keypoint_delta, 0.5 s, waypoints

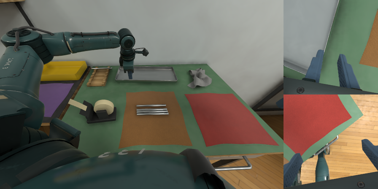R 443 214 154, 0 100 0, 91 0 -42, 110. L -64 335 495, -1 97 24, 3 24 -97, 27. Base. Head 25 45. Camera 1235, 0 71 71, 100 0 0

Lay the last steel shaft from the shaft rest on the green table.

R500500500 L338509577498492548496475542 B500500500 E499500
